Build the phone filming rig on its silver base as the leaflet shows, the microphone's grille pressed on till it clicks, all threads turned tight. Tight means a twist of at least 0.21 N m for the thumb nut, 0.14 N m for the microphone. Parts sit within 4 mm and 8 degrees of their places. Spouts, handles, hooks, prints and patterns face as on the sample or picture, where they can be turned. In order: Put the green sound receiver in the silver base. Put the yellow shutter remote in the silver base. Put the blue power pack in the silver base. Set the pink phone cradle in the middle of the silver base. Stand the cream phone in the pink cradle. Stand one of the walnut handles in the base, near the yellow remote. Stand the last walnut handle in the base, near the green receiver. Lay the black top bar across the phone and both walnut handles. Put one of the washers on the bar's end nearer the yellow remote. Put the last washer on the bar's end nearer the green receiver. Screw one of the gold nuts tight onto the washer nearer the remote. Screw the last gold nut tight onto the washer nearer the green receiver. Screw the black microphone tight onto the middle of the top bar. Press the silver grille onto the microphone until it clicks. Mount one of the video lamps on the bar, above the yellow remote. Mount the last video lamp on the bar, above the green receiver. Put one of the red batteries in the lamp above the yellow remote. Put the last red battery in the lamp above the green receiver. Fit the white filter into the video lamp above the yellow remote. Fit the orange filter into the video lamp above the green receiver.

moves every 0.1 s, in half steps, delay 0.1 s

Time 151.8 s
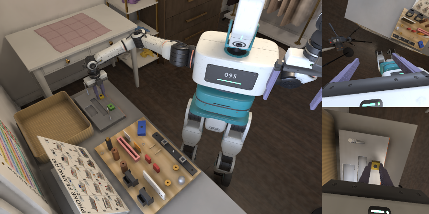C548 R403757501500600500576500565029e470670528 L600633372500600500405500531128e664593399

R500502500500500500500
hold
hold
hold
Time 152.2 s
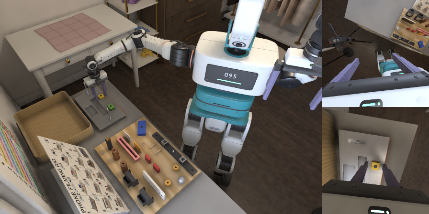C548 R402757501500600500576500565057e470670528 L600633372500600500405500531128e664593399

R500492500
R500478500e508500506
R504460499e508496509
R510444493500502500500e513488513
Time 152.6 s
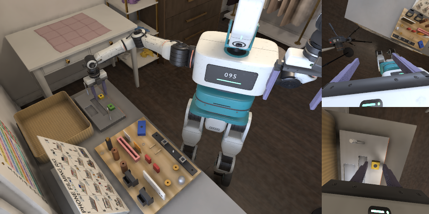C548 R403755501500600500576500565057e470670529 L600633372500600500405500531128e664593399

R526442475500508500500
R549456453500514500500
R566472439500520500500e522498517
R574484433499522499500e518502513
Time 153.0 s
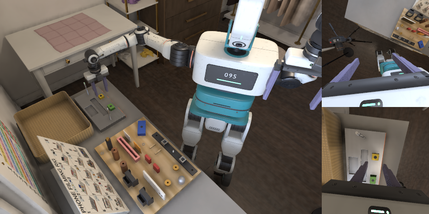C548 R411743493499600500581500559057e475667533 L600633372500600500405500531128e664593399

R574490430499520499500e515504510
R576494432499520499500e506502503
R576494429499522499500e500500500
R576494429500522497500e493502496
